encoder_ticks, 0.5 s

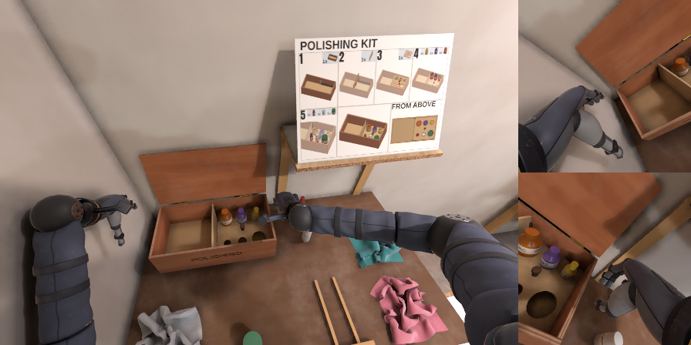R joints 50 41 -85 97 5 -56 84, 576 -166 156, 21 0 -98, 98 0 21, 29, tips 15 25 124, 23 69 125, 6 69 125, -10 40 66, -21 39 59. L joints 15 13 8 113 15 -93 -2, 529 306 278, 0 0 -100, -100 0 0, 96, tips 15 12 123, 21 -106 124, 4 -106 125, -13 -107 122, -28 -104 102. Torso joints 893. Base. Head -10 44. Camera 131 -14 808, 71 -12 -70, -17 -99 0
2619,2515,1077,3153,2107,1409,2998,29,15,25,124,23,69,125,6,69,125,-10,40,66,-21,39,59,2223,2197,2144,3336,2222,991,2020,96,15,12,123,21,-106,124,4,-106,125,-13,-107,122,-28,-104,102,893,0,0,2048,1940,2550

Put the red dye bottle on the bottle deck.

2589,2587,1098,3145,2054,1491,3013,29,15,24,124,23,69,125,6,69,125,-10,40,66,-21,39,59,2223,2197,2145,3336,2222,992,2020,96,15,12,123,21,-106,124,4,-106,125,-13,-107,122,-28,-104,102,893,0,0,2048,1940,2550
